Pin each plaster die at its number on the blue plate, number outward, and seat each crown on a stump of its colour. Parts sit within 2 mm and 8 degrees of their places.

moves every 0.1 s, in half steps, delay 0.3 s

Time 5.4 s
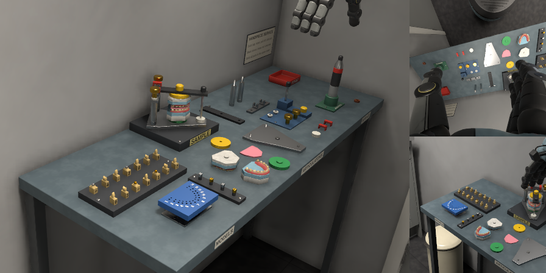C527 R581565551501600499421500438152t500408676i530590678m500590678r470590678e603388513

hold
Ri500503499r500503499
Ri500513494r500513494
Ri500520490r500520490
Ri500528482r500528482
Ri500522485r500522485
Ri500515489r500515489
Ri500508494r500508494
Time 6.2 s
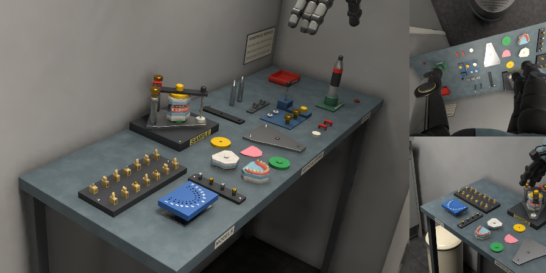C527 R581565551501600499421500438152t500408676i530609669m500590678r470609669e603388513

hold
hold
R490504488t500504500m500497500
R472508468501498501500t500507500m500493500
R446516444503496503500t500510500m500490500
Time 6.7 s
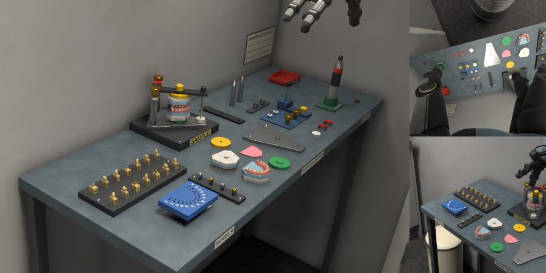C527 R581565551501600499421500438152t500407676i530624658m500590678r470624658e603388513

R424522420504494504500t500511500m500489500
R414526405504492504500t500510499m500490499
R412526404504490504500t500508499m500490499
R412526407506490505500t500507499m500490499
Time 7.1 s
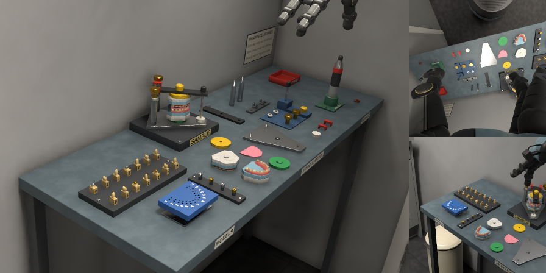C527 R573567543499600501422500437142t500416676i530623658m500581679r470623658e594389510

R415526409507490507500t500506500m500489500
R418526409507490507500t500507500m500494500
R419524411506490505500t500507500m500495500
R418526409506488505500t500508500e413520432
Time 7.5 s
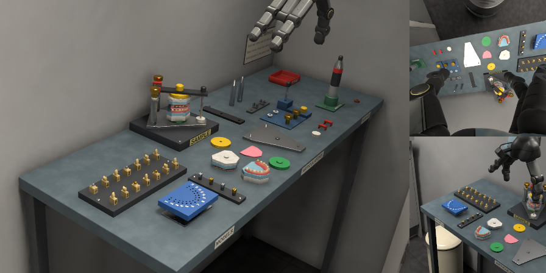C527 R555573523496600505427500432120t500425676i530623658m500568678r470623658e573391499

R415526406506488508500t500505501i500499500m500484500r500499500e414524428
R412528404507488510500t500498500i500501499m500499500r500501499e414526419
R411528399506488508500t500499500i500502498r500502498
R409528401506488508500t500503499m500507500
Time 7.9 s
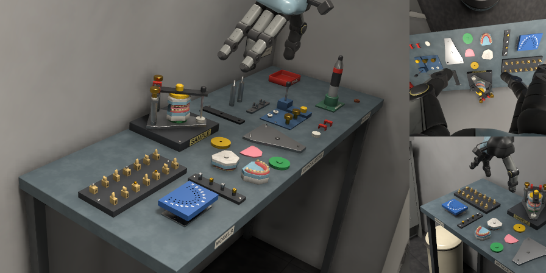C527 R537578504491599509432500427106t500433676i530623658m500562678r470623658e554396485

R409528401506488508500i500505496r500505496
R411526402506490508500
R413526402504492507500t500501500i500503497r500503497
R418524409503492506500i500501499r500501499
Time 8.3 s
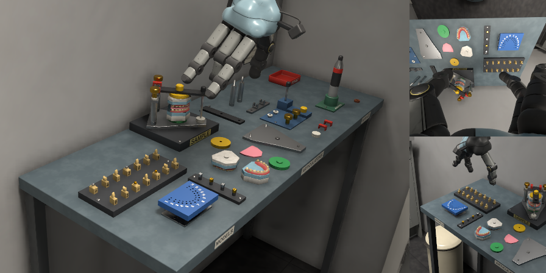C527 R518585484484598512439500421104t500434676i530622660m500561678r470622660e537402464

R436520428502494504500
R456514453
R480506478501498501500
hold
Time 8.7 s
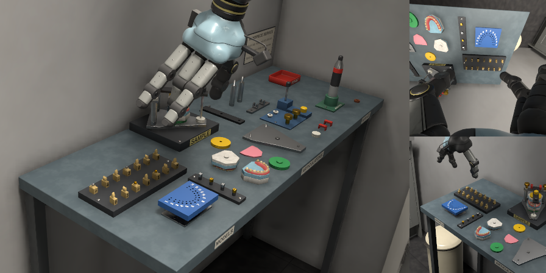C527 R500590464480597514444500417102t500436676i530625657m500562678r470625657e526408444

hold
hold
R488516510502500504500t500502500m500497500e492518514
R471534522506500511500t500506500m500494500e481540515
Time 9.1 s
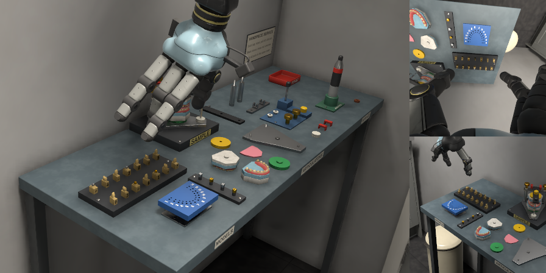C527 R496591460479597515444501417103t500436676i530625657m500562678r470625657e525410439

R453558538512502519500t500509500m500491500e465572505
R441572549519502526500t500511500m500489500e455598493
R438580549522502532500t500509500m500488500e451616485
R439578547524502533500m500488500e456624480
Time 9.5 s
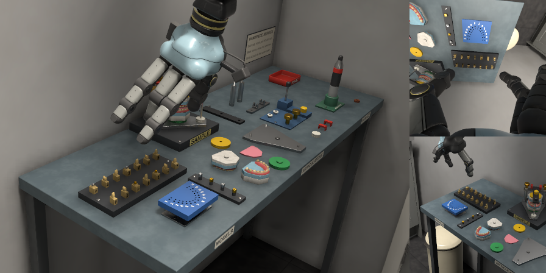C527 R492596463474595517444500417096t500438676i530625657m500558678r470625657e521418441

R443578546521500530500t500505500m500488500
R446574543519500526500t500507500m500495500
R456564535512500517500t500510500m500495500
R467546524506500508500t500502500m500497500
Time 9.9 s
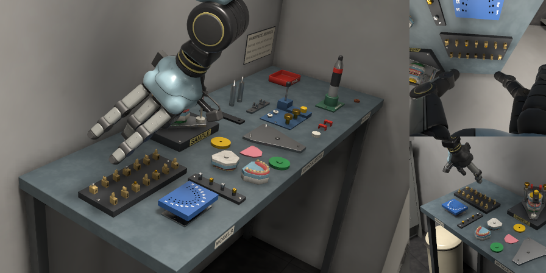C527 R478612474456584531443501418074t500448676i530625657m500545678r470625657e512442438

R482524513t500511498i500496504m500481496r500496504
Rt500502500i500499500m500499500r500499500
Rt500505500
Ri500502498r500502498
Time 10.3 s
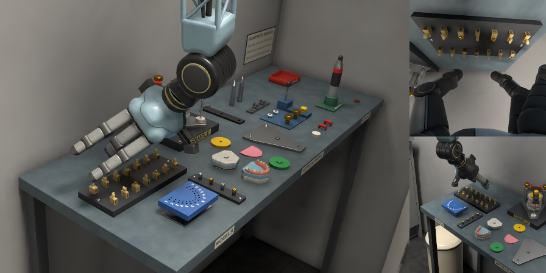C527 R469624480448577537443501418061t500454676i530625657m500538678r470625657e510456438

R500500500499502499500t500501501m500499501
R491500492496518493500t500503500m500493500
R481500479490536488500t500506500m500489500
R478498471488542486500t500510500m500488500
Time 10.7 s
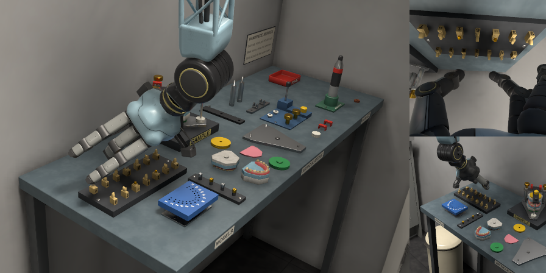C527 R469624480448577537443501418055t500459676i530624657m500537678r470624657e510456438

R482498475487540488500t500512500m500495500
R487498482487538488500t500512500m500495500
R488500486488536489500t500505499i500498501m500491498r500498501
R488500483487534490500t500501500i500500501m500498500r500500501
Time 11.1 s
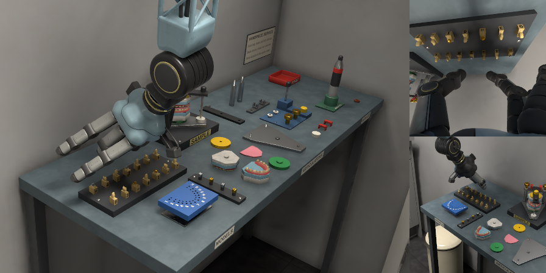C527 R466625477463583542425501433037t500465676i530625657m500526678r470625657e509455423

R487500485487534493500t500502500m500499500
R487498488487532493500t500505499m500494498e520566382
R488498486486536495500t500499500m500501500e520568409
R487498488481546494500t500502501
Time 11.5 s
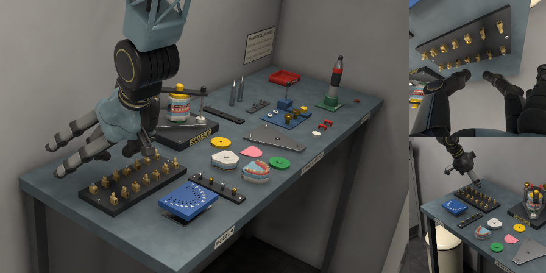C527 R464625474480589541411501455025t500472675i530624657m500520677r470624657e511462399

R483500484477556495500t500501501
R481500482473560497500m500502501
R483500484472562501500
R483502484472562504500e486504553
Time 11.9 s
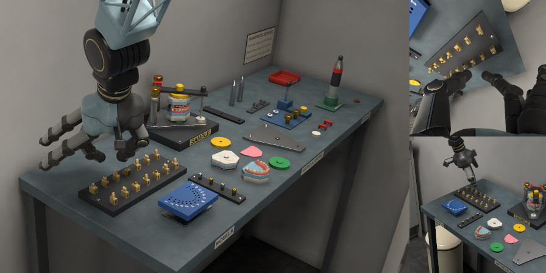C527 R461624470495594533401500483023t500474676i530624657m500521677r470624657e514475386

R484508482472564507500e488502554
R485522481473562511500e486500561
R487532485475556512500e489504558
R494540492485534508500e493520543
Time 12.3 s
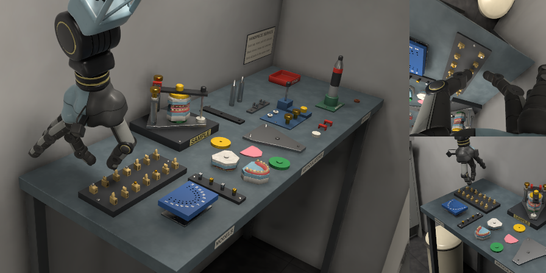C527 R457625465505599515404501528023t500476676i530624657m500522678r470624657e511477395

R497540497e497528527
R499526499499502501500e500516511
hold
hold
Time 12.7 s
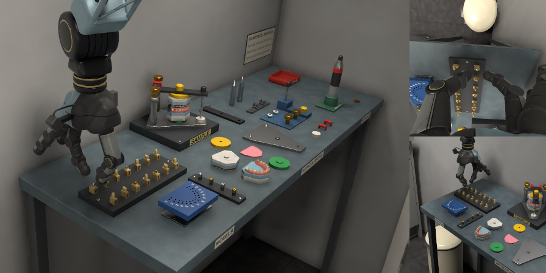C527 R455632462502600500418501557023t500476676i530624657m500522678r470624657e510481404

hold
hold
R501504499
R503508497
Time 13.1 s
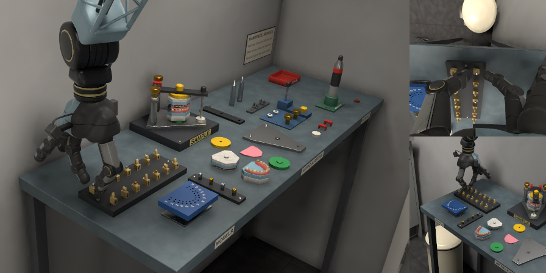C527 R455634462501600500418501558023t500476676i530624657m500522678r470624657e510482404

R503512497
R500510500
R501510501
R501508501
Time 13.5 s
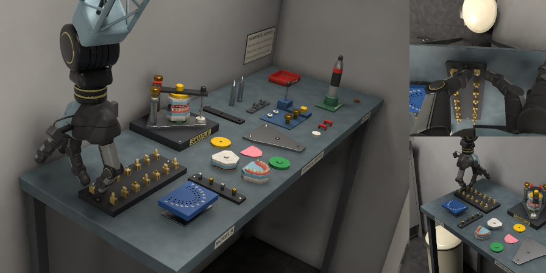C527 R455636462501600500418501558023t500476676i530624657m500522678r470624657e510483405

R501500501
hold
hold
hold
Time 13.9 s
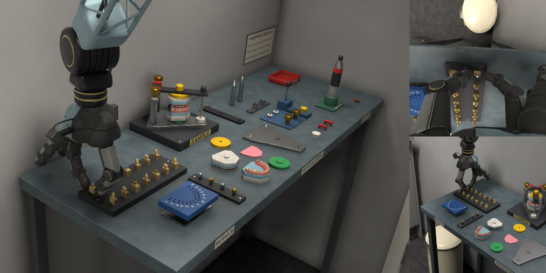C527 R455636462501600500418501558023t500476676i530624657m500522678r470624657e510483405

hold
R500500500
Rt500503500m500497500
Rt500505500m500495500
Rt500505500
Rt500505500m500495500
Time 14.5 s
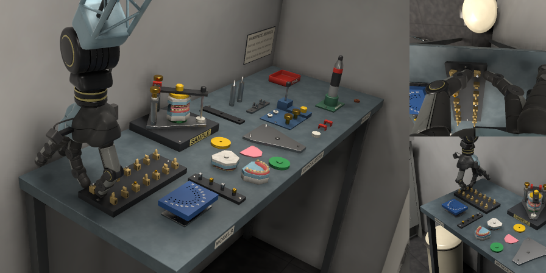C527 R455636462501600500418501558023t500476676i530624657m500522678r470624657e510483405

Rt500505500m500495500
Rt500502500m500495500
Rt500504498i500499501m500494497r500499501
Rt500508496i500494505m500488494r500494505
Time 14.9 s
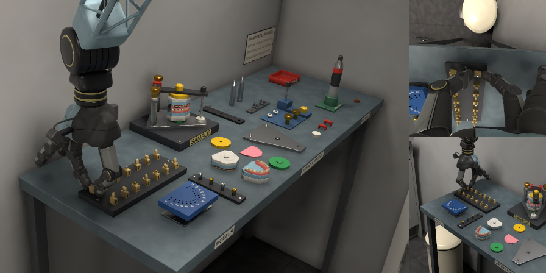C527 R455636462501600500418501558013t500481676i530624657m500517678r470624657e510483405

Rt500513494i500493506m500482491r500493506
Ri500492506r500492506
R500496500i500492506r500492506
R500492500i500492506r500492506
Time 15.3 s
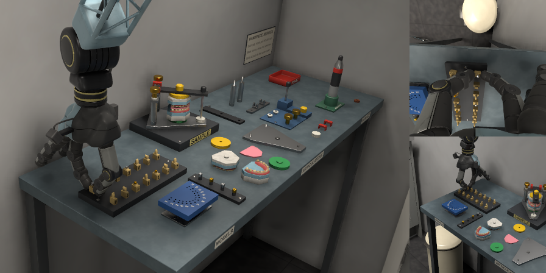C527 R455636462501600500418501558010t500482675i530620661m500515677r470620661e510483405

R500488500i500492505r500492505
R501488501i500492505r500492505
R501480501500496500500i500492505r500492505
R500462500500488500500i500492505r500492505
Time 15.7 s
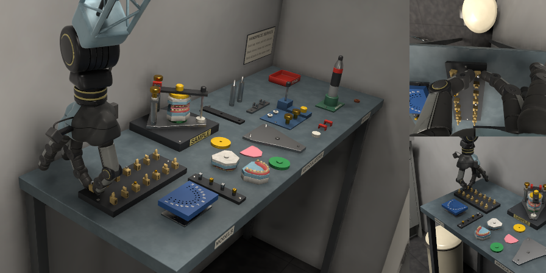C527 R455635462501600500418501558009t500483675i530611667m500515677r470611667e510482405

R508442500500474500500i500492505r500492505e500442489
R527430501500454500500i500492504r500492504
R550436503500440500500
R568462506499432499500e500400547
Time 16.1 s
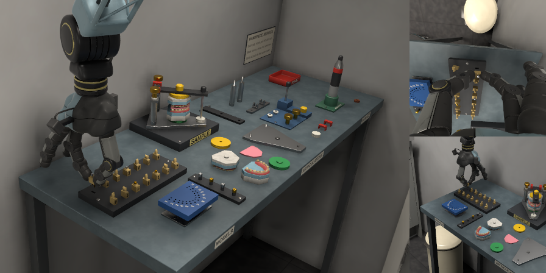C527 R455628462501600500413501550009t500483675i530602673m500515677r470602673e510475404

R579488506500430497500i500497501r500497501e500408579
R578498507500430497500
R578498505500430497500
R579500503500430497500
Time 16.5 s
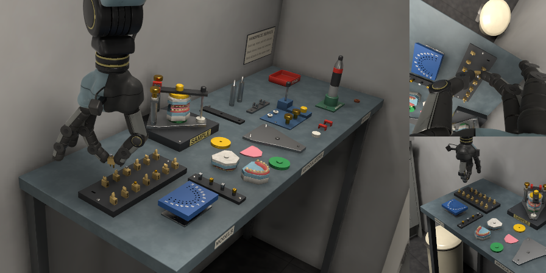C527 R469619463500600500400500505009t500483675i530596676m500515677r470596676e510454412

R582500506500432500500e511452582
R589500510500432500500e516454600
R592502507500436497500e522460614
R587510507500446497500e523480615
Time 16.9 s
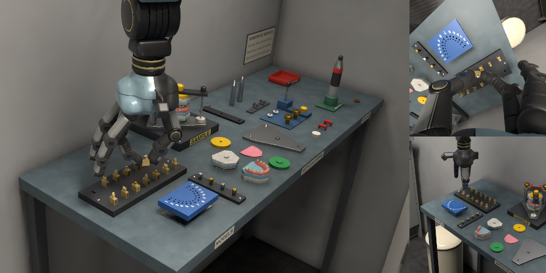C527 R485619464500600501410501455009t500483675i530594676m500515677r470594676e511442429

R567520505499462499500e518500594
R534530505500480500500e507522556
R509536503e496532521
R497532500
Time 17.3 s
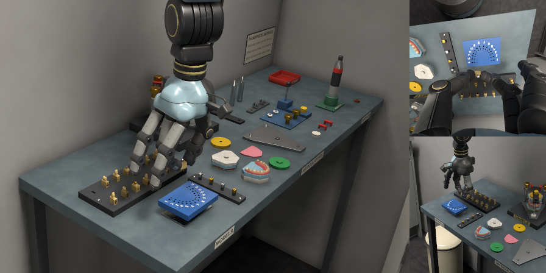C527 R503621465501600501434501424009t500483675i530594676m500515677r470594676e516437452

R497520500
hold
hold
R500500500
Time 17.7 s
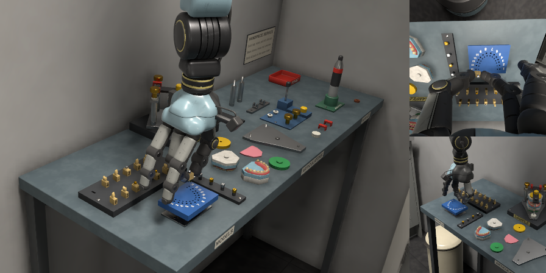C527 R504628466501600502437502423009t500483675i530594676m500515677r470594676e515443455

hold
hold
R499502501
R497504503
R497506503
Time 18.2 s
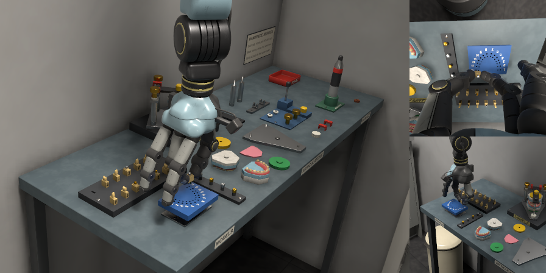C527 R504628466501600501437502423009t500483675i530594676m500515677r470594676e515444455

R500508503
R501510501
R500510500
R500500500
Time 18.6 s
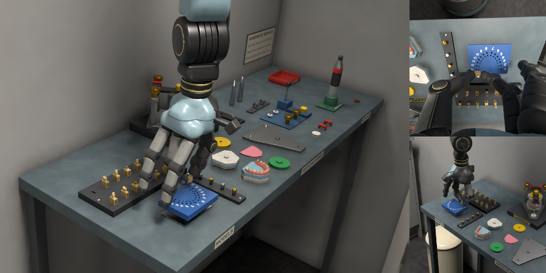C527 R503629466501600502437502423009t500483675i530594676m500515677r470594676e515445455

hold
hold
hold
hold
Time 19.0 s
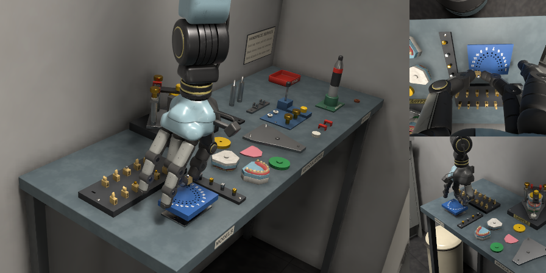C527 R503630466501600502437502423009t500483675i530594676m500516677r470594676e515445456

hold
hold
R500496500
R500494500
R501496499
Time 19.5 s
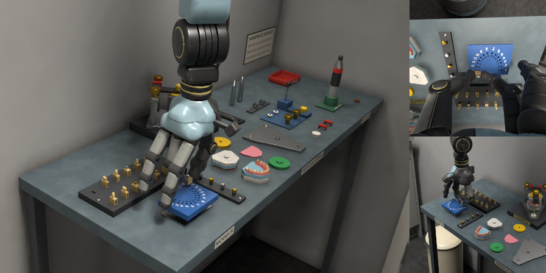C527 R503630466501600501437502423009t500483675i530594676m500516677r470594676e515445456

hold
hold
hold
R500502500
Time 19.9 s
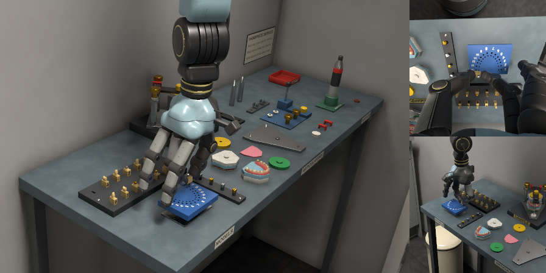C527 R503629466501600501437502423009t500483675i530594676m500516677r470594676e515445456

hold
R499502501
hold
R501502501
R503502500
R501504499
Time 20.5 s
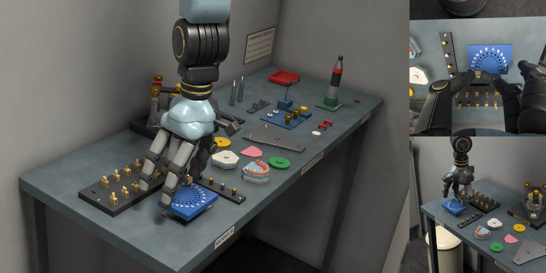C527 R503630466501600502437502423009t500483675i530594676m500516677r470594676e515445455

hold
R500504500t500510497m500481492
R501504501
R501506501
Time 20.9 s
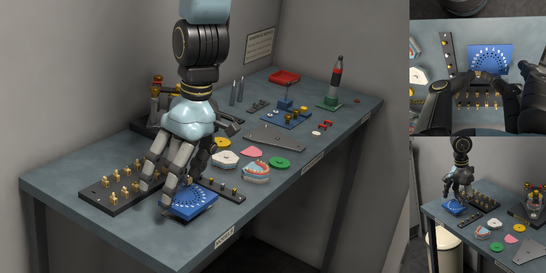C527 R503630466501600501437502423009t500483675i530594676m500516677r470594676e515446456

R500506500
R500504500
R500502500
hold
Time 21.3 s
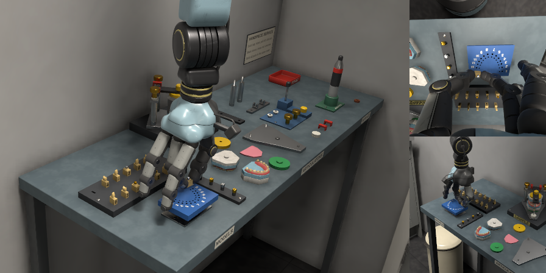C527 R503631466501600501437502423009t500482676i530594676m500515677r470594676e515447456

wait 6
Rm500483493
Rt500505498m500492497
Rt500499500m500499500
Rm500501500
Rt500499500
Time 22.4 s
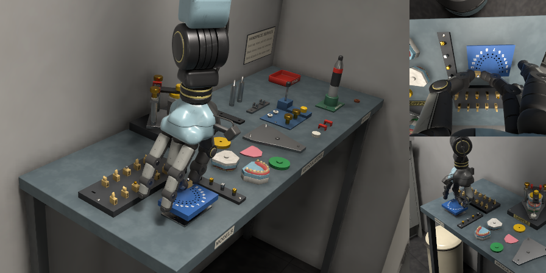C527 R503632466501600502437502423009t500482676i530594676m500515677r470594676e515447456

Rt500499500m500501500
Rt500498500
Rt500495500m500504499
Rt500495500
Rt500495500
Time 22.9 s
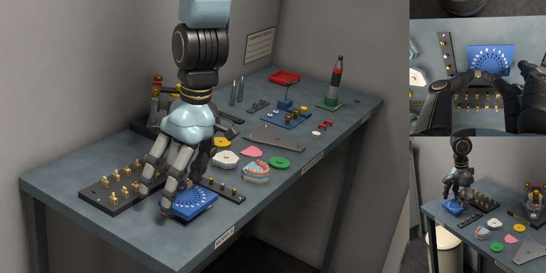C527 R503632466501600502437502423013t500481676i530594676m500517678r470594676e515447456

Rt500498500i500514493m500502501r500514493
R500482500500504500500i500517491r500517491
R500454500500508500500i500521488r500517490
R486448500500528500500i500517488r500516489
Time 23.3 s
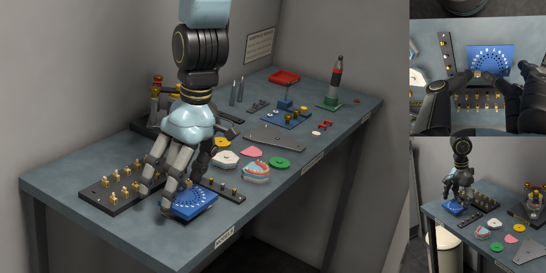C527 R503632466501600502437502423022t500476676i530595676m500521677r470595676e515447456

R466466501499554499500i500513490r500514490
R450486500500572497500i500508493r500511492
R449498499501578499500i500505496r500506495
R453502500501578499500e481538394
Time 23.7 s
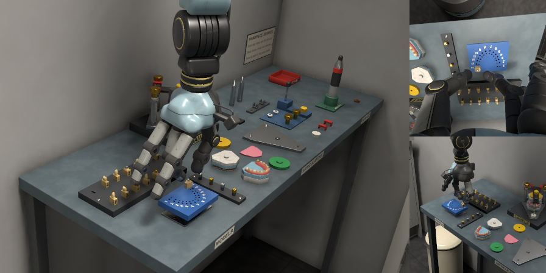C527 R501624466501600501426501433023t500476676i530618663m500522678r470616664e514441448

R456502503501576499500i500501499e486544407
R455504501501574499500r500502498e491544422
R456504500500574500500r500503497e494542439
R456508503500572500500i500503497e495552438
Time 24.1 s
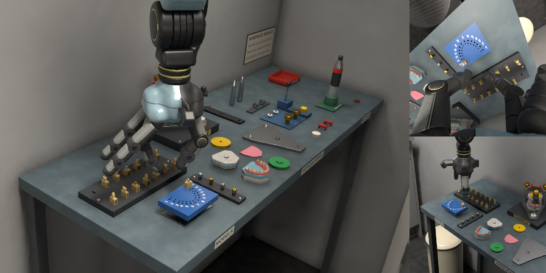C527 R491623467503600500402503483023t500476676i530625657m500522678r470623659e510448426

R455516501500570500500e496560449
R456528500500562500500
R472546501500540500500
R489556503501518501500
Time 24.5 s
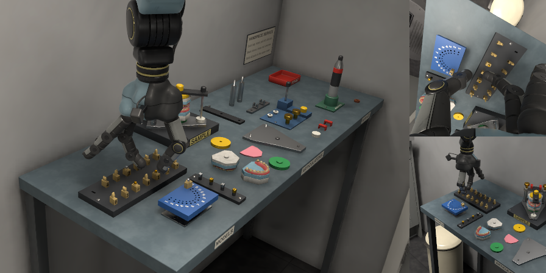C527 R481624467504600499407504536023t500476676i530621660m500522678r470622659e509459413

R499548501i500504496
R500528500e499526501
R500512500e500512500
R500504500500500500500i500503497
